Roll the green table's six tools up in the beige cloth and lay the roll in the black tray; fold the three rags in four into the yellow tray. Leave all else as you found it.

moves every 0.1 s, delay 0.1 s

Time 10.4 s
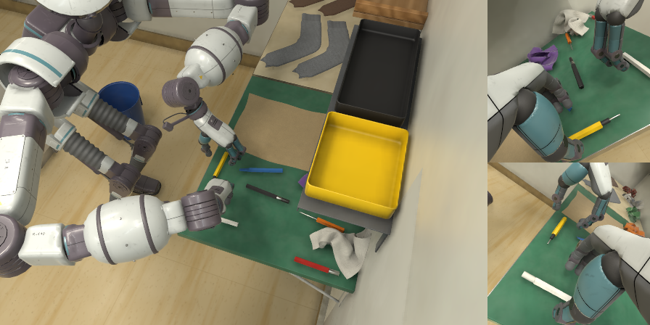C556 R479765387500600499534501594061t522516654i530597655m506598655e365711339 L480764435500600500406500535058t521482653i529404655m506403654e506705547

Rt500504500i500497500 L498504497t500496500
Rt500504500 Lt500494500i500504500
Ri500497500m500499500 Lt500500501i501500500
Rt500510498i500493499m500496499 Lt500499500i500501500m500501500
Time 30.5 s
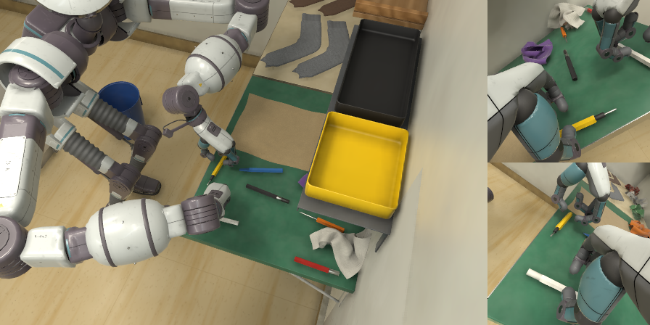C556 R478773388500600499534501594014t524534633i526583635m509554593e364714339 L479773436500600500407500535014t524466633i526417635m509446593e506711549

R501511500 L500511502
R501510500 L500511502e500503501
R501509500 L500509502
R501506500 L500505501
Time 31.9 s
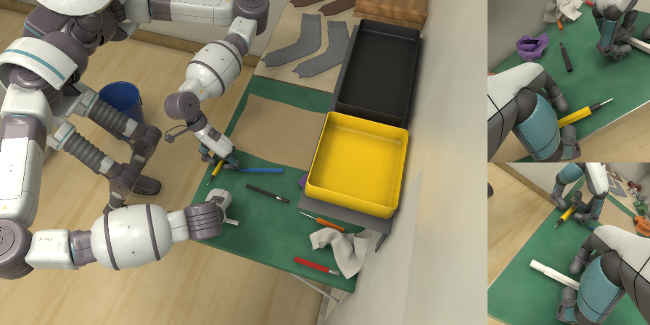C556 R478779388500600499534501594014t524534633i526583635m509554593e365716339 L478779437500600500407500535014t524466633i526417635m509446593e506715549

L500502500
R500500500i500500501 L500499500
hold
hold
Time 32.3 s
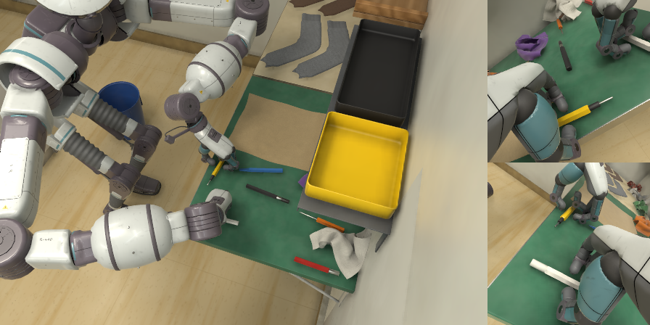C556 R478780388500600500534500594014t524534633i526583635m509554593e365716339 L478780437500600500407500536014t524466633i526417635m509446593e506715549

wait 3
Rt500503500i500497500 Lt500496500i500504500
Rt500505500i501495500 Lt500495500i500505500
hold
Ri501495500 Li501505500
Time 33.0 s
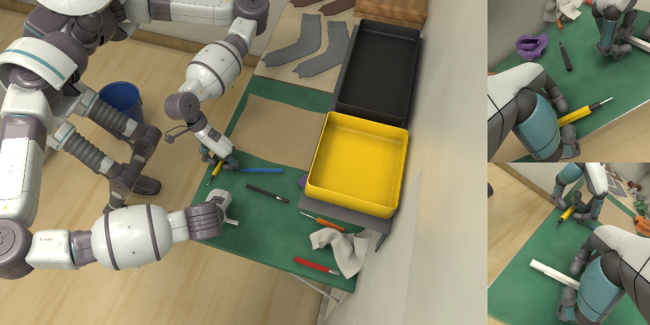C556 R478780388500600499534500594009t524537633i526579635m509554593e365716339 L478780437500600500407500536009t524463633i526421635m509446593e506715549

Ri500495500 Lt500499500i501505500
Lt500499500i501505500
Rt500502500i500496500 Lt500498500i500505500
Rt500503500i501496500 Lt500496500i500505500
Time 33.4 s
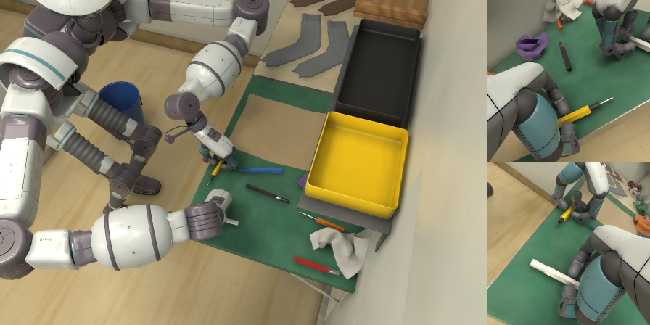C556 R478780388500600499534500594004t525539633i527574635m509554593e365716339 L478780437500600500407500536004t524461634i527427635m509446593e506715549

Rt500504500i501496501 Lt500496500i500505500
Rt500504500i501496501 Lt500495500i501505500
Rt500500499i499500500 Lt500499499i500501499
Rt500502498i500498498m500500498 L500501500t501497498i501503498m500500497
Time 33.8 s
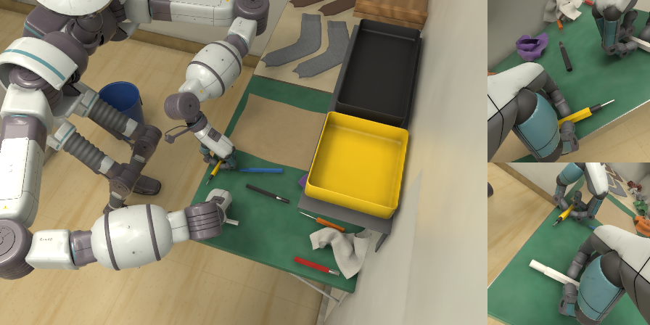C556 R478779388500600499534500594000t524542634i528571636m509554593e365716339 L478779437500600500407500535000t524458634i527430636m509446593e506715549

Rm500499496 Lm500501496
Rt500504499i501496499 L500501500t501496498i501505498
R500501500m500500496 L500501500t500496498m500500496
Rm500500496 Lm500500496
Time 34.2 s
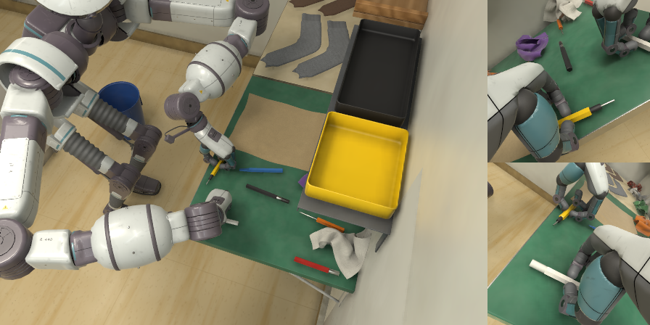C556 R478780388500600499534501594000t524542633i527571635m509553589e365716339 L478780437500600500407500535000t525458633i528430636m509447589e506715549

R500502500m500500496 Lm500500496
Rm500500496 Lm500500496
Rm500500496
Lm500499497
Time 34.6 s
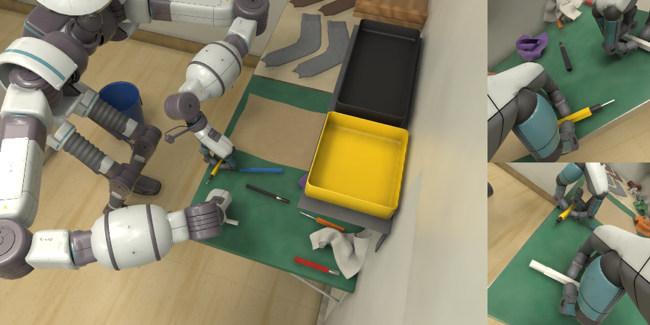C556 R478780388500600499534500594000t524542633i528570635m509554584e365716339 L478780437500600500407500535000t524458633i527431636m509446584e506715549

Rm500501498
hold
hold
R500500500 L500500500
R500497500 L500497500
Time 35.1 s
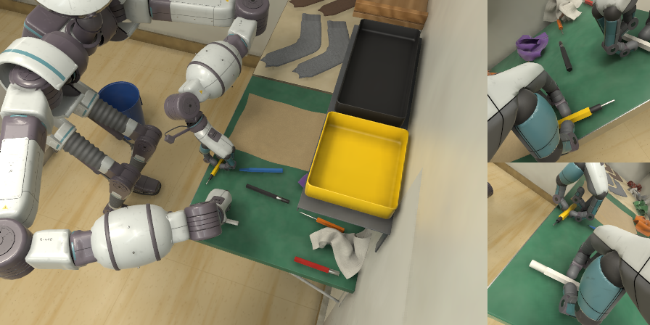C556 R478779388500600499534500594000t524542633i528570636m509555582e365716339 L478780437500600500407500535000t524458633i527431636m509445582e506715549

R500494500 L500494500
R500492500 L500491500
R500489500t501504499i500496498m500501499 L500489500
R500487500 L500487500
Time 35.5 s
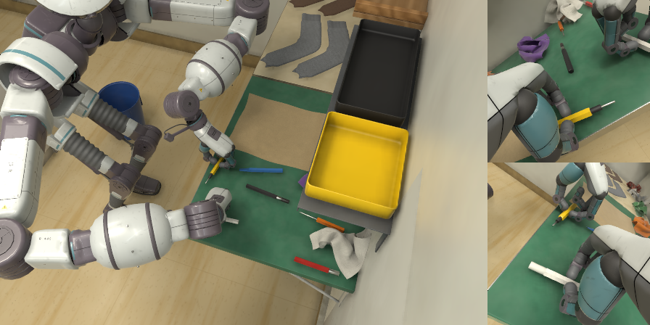C556 R478776388500600499534500594000t524543633i527570636m509555581e365715339 L478776437500600500407500536000t524458633i527431636m509445582e506714549

R500486500 L500486500
R500487500 L500487500
R500489499 L500489500e500491499
R500492499 L500492500
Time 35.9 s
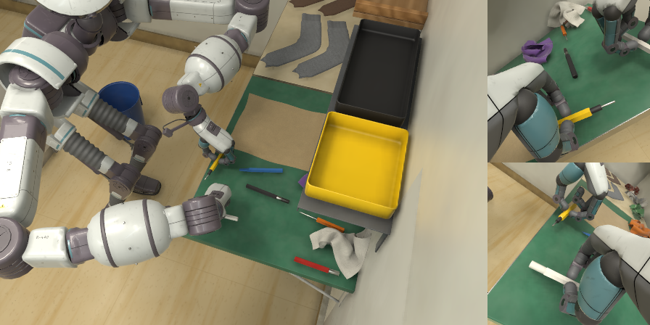C556 R478771388500600499534500594000t524543633i527570636m509556581e365714339 L478771437500600500406500535000t524458633i527431636m509445582e506711549

hold
R500499500 L500499500
hold
hold
L504500503
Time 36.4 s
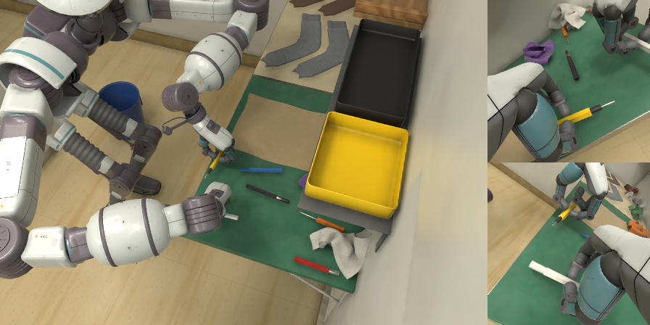C556 R478770388500600499534500594000t524543633i527570636m509556581e365714339 L478770437500600500407500535000t524458633i527431636m509445582e506710549

L508500508
L515500516
L520500522e501497532
L527499529e499496539
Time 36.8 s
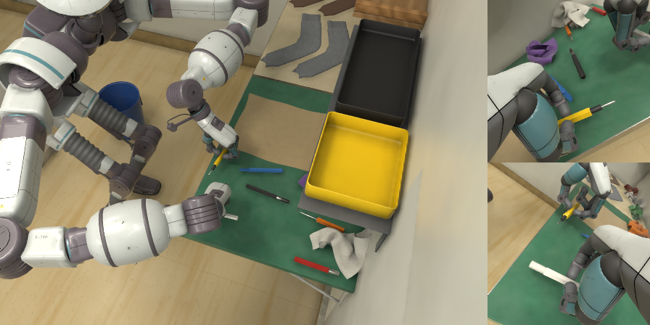C556 R478770388500600500534500594000t524543633i527570636m509556581e365714339 L485770444500600500407500536000t524458633i527431636m509445582e506710558

L530499532e498496546
L533499536e495498550
L535500537e493498552
L536500537e491498551
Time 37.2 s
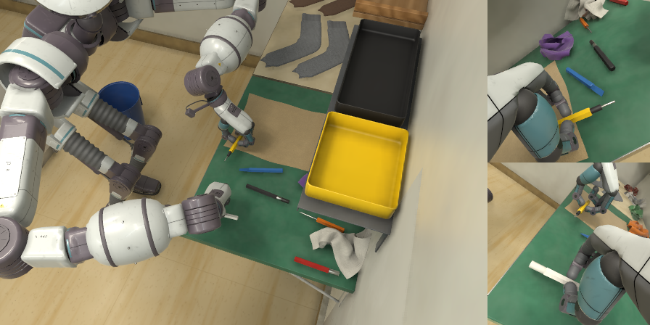C556 R478770388500600499534500594000t524543633i527570636m509556581e365714339 L497770457500600500407500536000t524458633i527431636m509445582e505708578

L535500536e490498549
L532499534e489498544
L529499531e489499537
L525499525e490499529
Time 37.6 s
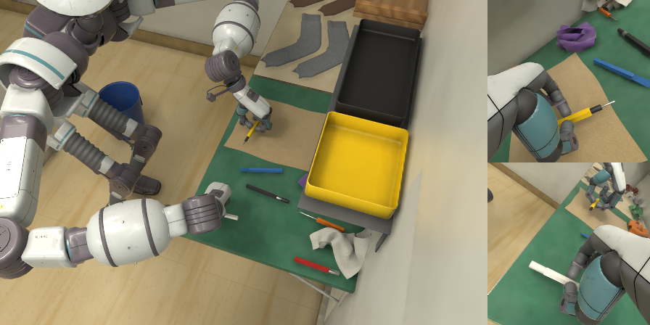C556 R478770388500600499534500594000t524543633i527570636m509556581e365714339 L511770471500600500407500536000t524458633i527431636m509445582e500708596

L520500519e492499520
L515502513500499499500t501497499m500499499
L511505510500497499500
L509508507500495500500
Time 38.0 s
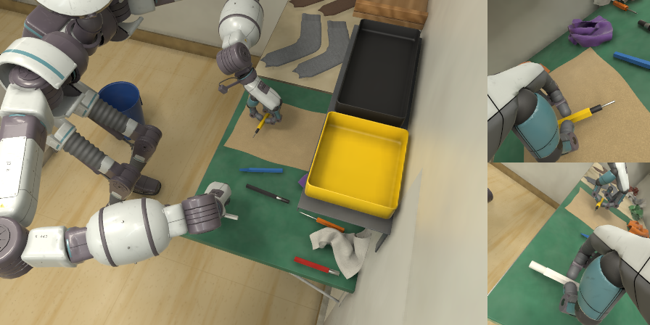C556 R478770388500600499534500594000t524543633i527570636m509556581e365714339 L518771478500600500406500534000t524458633i527431636m509445581e498708603

L508510506500494500500
L507512505500495500500
L504511503500496500500
L502510502
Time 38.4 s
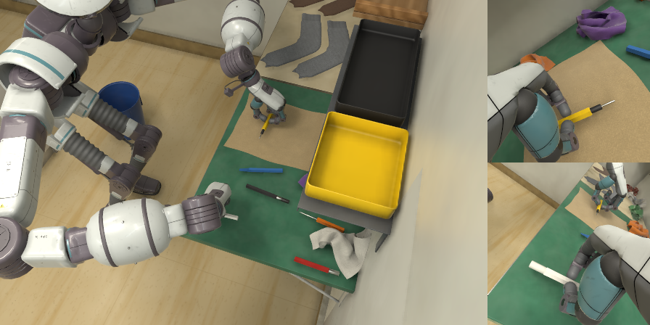C556 R478770388500600499534500594000t524543633i527570636m509556581e365714339 L521775480500600500404500527000t525458633i527431636m509444581e497711603

L500508500
L500508500
L500507500
L500506500e500499499
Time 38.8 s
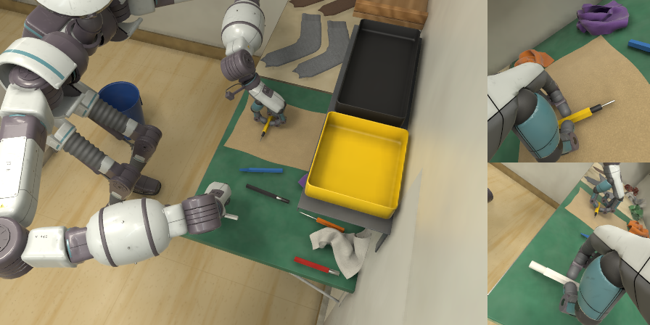C556 R478770388500600499534500594000t524543633i527570636m509556581e365714339 L521778480500600500404500527000t525458633i527431636m509444581e497713603

L500504500
hold
hold
hold
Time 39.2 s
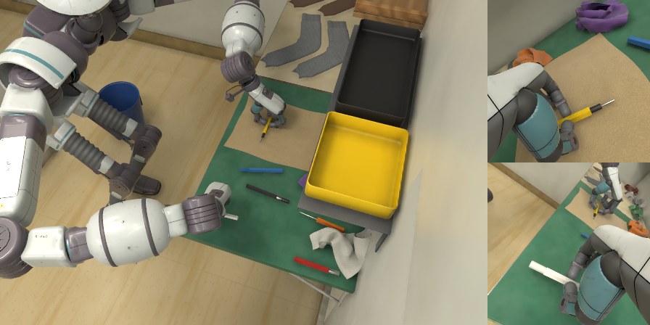C556 R478770388500600499534500594000t524543633i527570636m509556581e365714339 L521779480500600500404500527000t525458633i527431636m509444581e497712603

Lt500498500i500503498
Lt500499500i500501499
Lt500501500i500499500
hold
